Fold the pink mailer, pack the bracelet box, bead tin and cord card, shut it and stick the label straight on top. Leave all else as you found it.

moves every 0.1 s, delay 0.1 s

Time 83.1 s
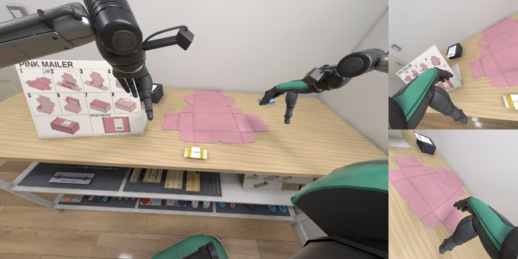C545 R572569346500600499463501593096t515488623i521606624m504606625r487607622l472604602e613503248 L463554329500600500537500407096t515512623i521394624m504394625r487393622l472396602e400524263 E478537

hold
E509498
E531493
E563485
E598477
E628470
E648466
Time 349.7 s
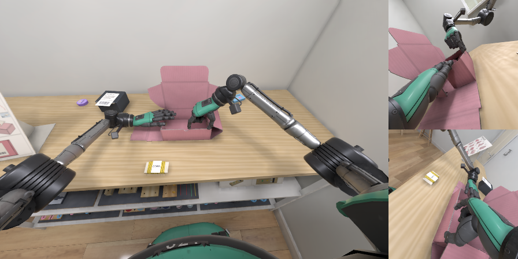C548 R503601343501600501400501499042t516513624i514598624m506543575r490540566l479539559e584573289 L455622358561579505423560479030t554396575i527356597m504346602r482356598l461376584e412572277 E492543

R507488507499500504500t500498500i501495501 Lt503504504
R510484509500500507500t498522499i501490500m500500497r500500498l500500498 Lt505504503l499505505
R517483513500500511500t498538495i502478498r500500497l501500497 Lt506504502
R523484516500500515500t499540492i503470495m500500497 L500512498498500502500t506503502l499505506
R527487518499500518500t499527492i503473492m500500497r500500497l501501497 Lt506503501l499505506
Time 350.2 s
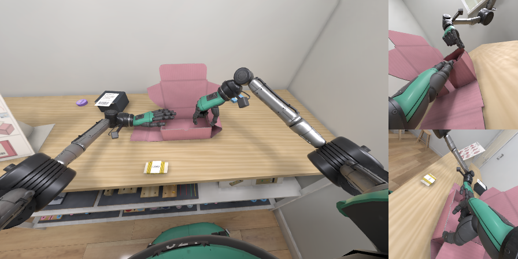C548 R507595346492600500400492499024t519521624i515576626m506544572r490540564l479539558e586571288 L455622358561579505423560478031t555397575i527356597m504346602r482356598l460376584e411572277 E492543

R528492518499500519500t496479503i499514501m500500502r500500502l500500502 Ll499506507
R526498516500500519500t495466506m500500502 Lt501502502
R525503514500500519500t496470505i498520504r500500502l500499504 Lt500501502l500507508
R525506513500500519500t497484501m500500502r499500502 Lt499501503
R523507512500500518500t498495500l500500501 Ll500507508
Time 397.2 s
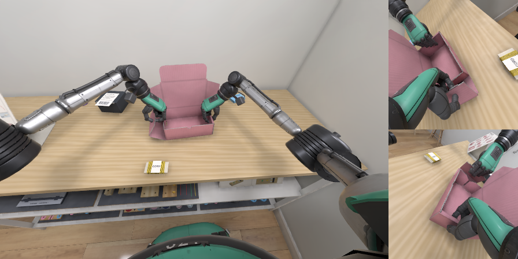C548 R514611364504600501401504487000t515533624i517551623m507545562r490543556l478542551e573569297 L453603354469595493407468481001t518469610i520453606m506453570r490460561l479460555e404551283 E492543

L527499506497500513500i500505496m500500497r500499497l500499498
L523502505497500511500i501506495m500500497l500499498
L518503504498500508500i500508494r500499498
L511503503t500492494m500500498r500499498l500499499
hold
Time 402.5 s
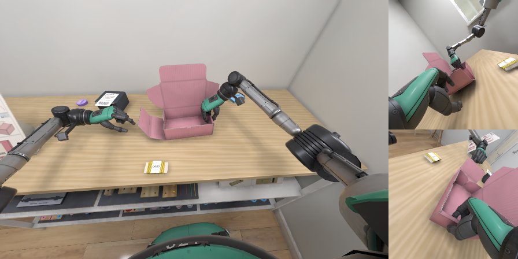C548 R514611364504600501401504487000t515533624i517551623m507545562r490543556l478542551e573569297 L423606348563577513425564484028t515483624i515423625m506457575r490460566l479461560e391569263 E492543

L506507503501500496500
L504505503500500497500
hold
hold
hold
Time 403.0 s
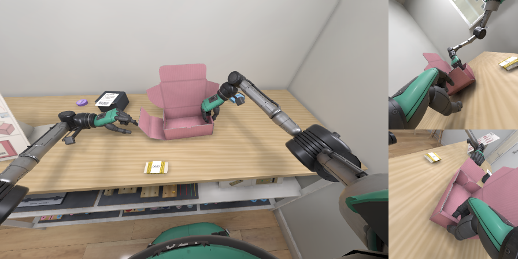C548 R514611364504600501401504487000t515533624i517551623m507545562r490543556l478542551e573569297 L426608348567573515429569485029t515484625i515422625m506456575r490460566l479461560e394571264 E492543

L509504502
L518506503
L522502503e499503497
L521493505
L520487505
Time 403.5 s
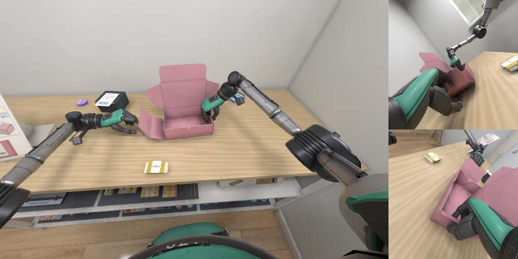C548 R514611364504600501401504487000t515533624i517551623m507545562r490543556l478542551e573569297 L432609349567573514429568485029t515484625i515423625m506456575r490460566l479461560e394573264 E492543

L522485505
L523486506
L526488507
L528491507i500499500
L528494507
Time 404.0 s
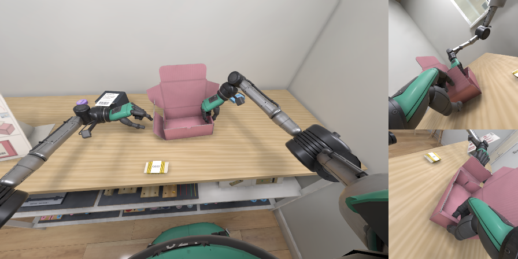C548 R514612364504600501401504487000t515533624i517551623m507545562r490543556l478542551e573569297 L444602351567573514429568485029t515484625i515423625m506456575r490460566l479461560e394573263 E492543

L528499507i500498500
L527502507500500501500e506501506
L526504506499501502500
L523503506499500504500
L520504506498500508500
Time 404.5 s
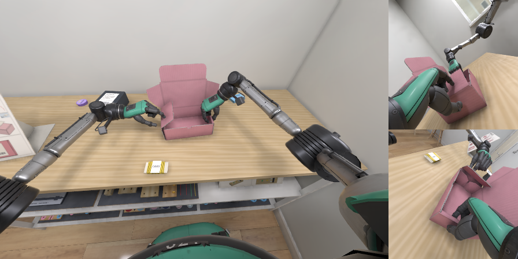C548 R514611364504600501401504487000t515533624i517551623m507545562r490543556l478542551e573569297 L457601353566574513427567485030t515484624i515422625m506456575r490460566l479461560e397573265 E492543

L517504505497500512500
L514504504496500515500
L512504504496500518500
L509504504496500519500
L508504504496500519500
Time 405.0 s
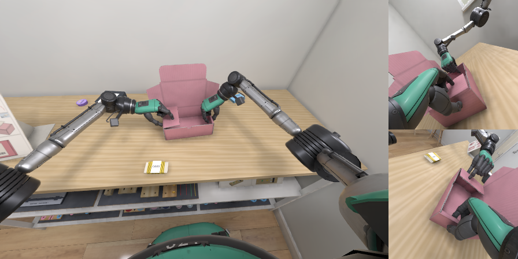C548 R514611364504600501401504487000t515533624i517551623m507545562r490543556l478542551e573569297 L464603354546588509414547482030t515484625i515422625m506456575r490460566l479461560e398569270 E492543

L506505503496500519500i499500501
L506506503496500519500e503480514
L505507503496500519500
L504506503496500518500i500501500
L503504503497500512500
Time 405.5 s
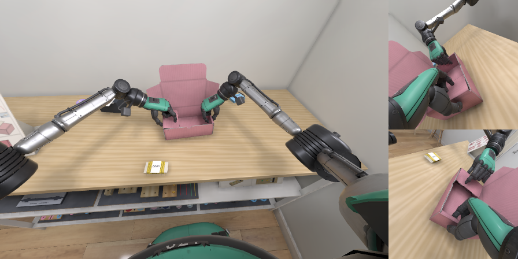C548 R514611364504600501401504487000t515533624i517551623m507545562r490543556l478542551e573569297 L465605355516599503403516479031t515485625i514421626m506456575r490460566l479461560e399560276 E492543

L501503502499500505500
Li501501500
hold
Lt500498500
L501501502
L503501503i500501499
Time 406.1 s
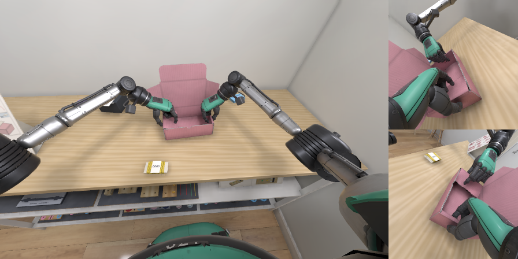C548 R514611364504600501401504487000t515533624i517551623m507545562r490543556l478542551e573569297 L466606355508600502403509479031t515485625i515422626m506456575r490460566l479461560e401557279 E492543

L505501503
L506502503
L506502503t499495499
L499501502t500493499i500504500m500500499r500500499
Lt501486498i501510499m500500497r500500497l500500498
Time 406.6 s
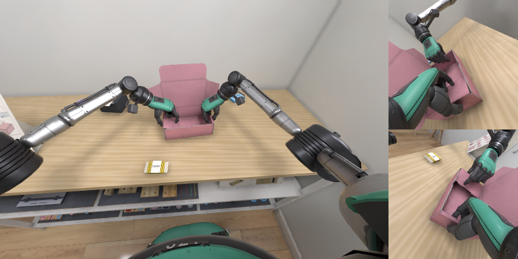C548 R514611364504600501401504487000t515533624i517551623m507545562r490543556l478542551e573569297 L467606355508600502403508479035t515490625i515423625m506456575r490460566l479461560e402557279 E492543

Lt502480498i502516498l500500497
Lt501482498m500500497r500500497
Lt501480497i501510498m500500497r500500497l501500497
Lt501480497m500500497r500500497
Lt501485498i500501500m500500497r500500497l501499498
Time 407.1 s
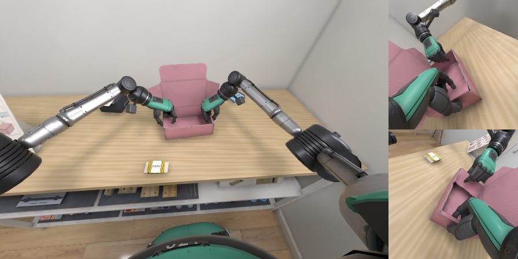C548 R514611364504600501401504487000t515533624i517551623m507545562r490543556l478542551e573569297 L466606355508600502403508479023t515484624i517435624m506456571r490460563l479461557e401557279 E492543

Lt500490499i499496501m500500497r500500497l500500498
L504502502t501486498i499498501m500500497l500500498
L503503502499500502500t502475494i501509497m500500497r500499498l500499499
L502505502499500505500t503465489i503521492m500499498l500499499
L502506502499501507500i503521492m500499498l500499499
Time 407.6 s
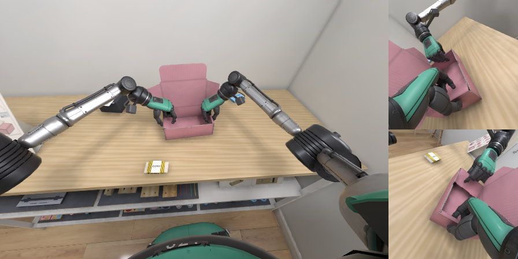C548 R514611364504600501401504487000t515533624i517551623m507545562r490543556l478542551e573569297 L466606355507600501403507479022t515482624i516435624m506456566r490460559l479461553e401557279 E492543

L503505502499501506500t503464488i502516494m500499498r499499499l500499499
L504505502t503466488i501507498r499499498l500499499
L504505502499500501500i500504500l500499499
L502506502500500498500i501505499r500499499l500499499
L501507502500500496500i501506498r500498499
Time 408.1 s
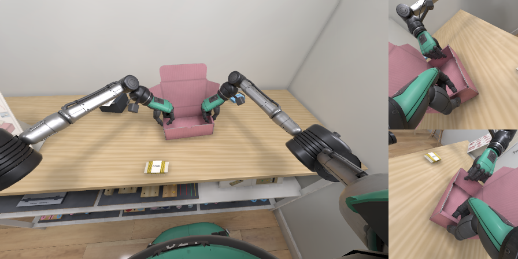C548 R514611364504600501401504487000t515533624i517550623m507545562r490543556l478542551e573569297 L464607355499600500402499479006t516473623i517448620m506455563r490459557l478459552e402556280 E492543

L501508502501500494500t504471489i502507497
L500509501501500493500i501508496
L500510501501501492500i501509496
L499510501501501491500t502476491i502514493
L498511502501500490500
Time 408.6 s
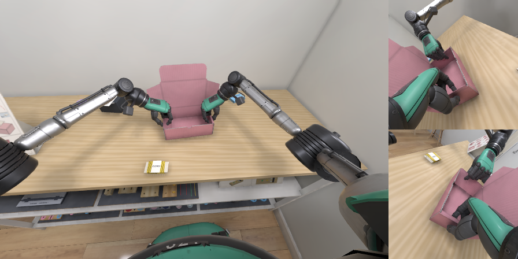C548 R514611364504600501401504487000t515533624i517551623m507545562r490543556l478542551e573569297 L463607355508600503403509479004t516469622i517446621m506455563r490457556l478458551e400558278 E492543

L498511501501500489500
L497512501502500488500
L497512501502500489500
L498512501501500493500
hold
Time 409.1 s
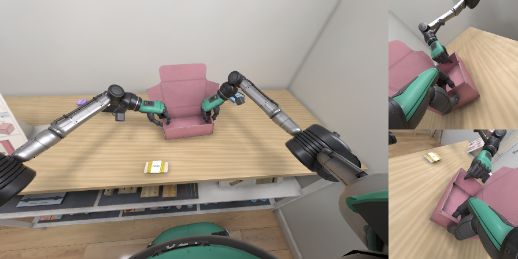C548 R514611364504600501401504487000t515533624i517551623m507545562r490543556l478542551e573569297 L462607355527596506406527480002t516466621i518443622m506455563r490457556l478458551e397564273 E492543

Lt502482494i502519492
hold
R500512501
hold
L502512500
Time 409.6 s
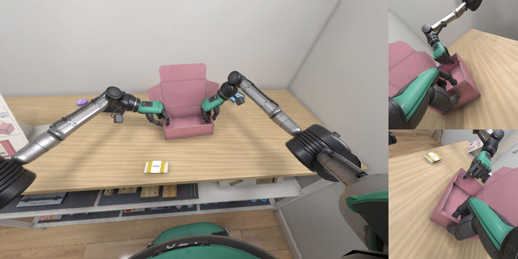C548 R514611364504600501401504487000t515533624i517551623m507545562r490543556l478542551e573569297 L461607355529595507407530480001t518465621i526442623m506455563r490457556l478458551e397565273 E492543

L502515500i494520490
L502517499t500482493i493518491
L502518500499501501500
L502519503498501503500
L502520504498500505500
L503521504498500507500
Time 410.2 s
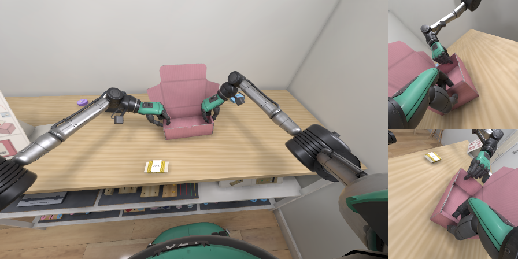C548 R514611365504600502401504487000t514533624i517551623m507545562r490543556l478542551e573569298 L461608355528596507406529480001t514464620i516441623m506455563r490457556l478458551e398565273 E492543

R499513501 L503522504497500508500
L504520503497500509500
L504519503497500510500e505494508
L504520503496500510500
L504520502496500510500
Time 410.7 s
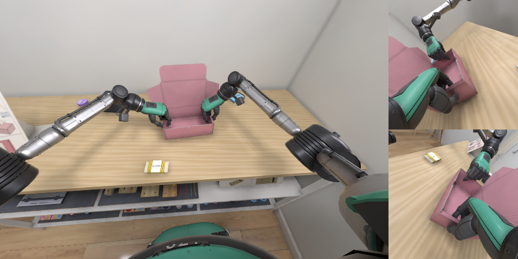C548 R514611365504600502401504488000t514533624i517551623m507545562r490543556l478542551e573569298 L461610355516599505404517479000t516464620i516444621m506455561r490457556l478458551e399562276 E492543

L504520502496500509500
L504520502496501509500
L504519502496501509500
L503519502496500509500
L502518501497500507500t502480493i502511496
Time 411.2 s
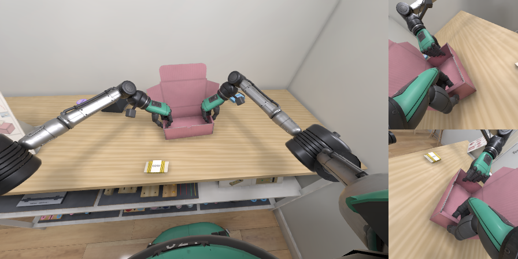C548 R514611364504600502401504487000t514533624i517551623m507545562r490543556l478542551e573569298 L462611355501600501402501479000t516466621i517448620m506455559r490457556l478458551e401558280 E492543

hold
L501517501
hold
hold
Lt502481494i501507497
L499518501498500498500t502486496i501503499
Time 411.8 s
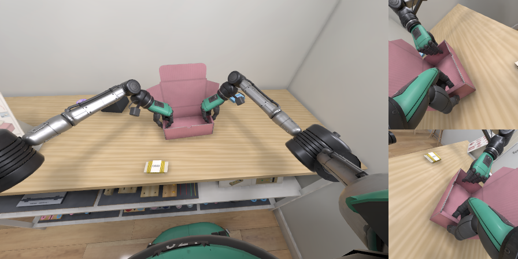C548 R514611364504600502401504487000t514533624i517551623m507545562r490543556l478542551e573569297 L462611355495600500402495479000t516468622i518449620m506455559r490457556l478458551e402557281 E492543

L498520501498500496500t501489497i500500501
L497520500498500495500t501491498i500497501
L496521500498500495500t501492498i499496501
L496522500t501493498i500496501
Lt501493498i500497501
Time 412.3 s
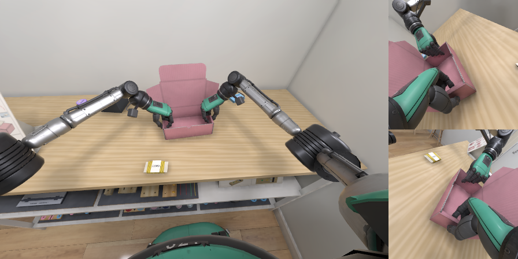C548 R513611364504600502401504487000t514533624i517551623m507545562r490543556l478542551e572569298 L462612355501600501402501479006t515471623i517445621m506455558r490457556l478458551e402558280 E492543

L496522500t501493499i500498501
L496522500t501494499
L495522500
L495522500t501489498i500504500
L495523500
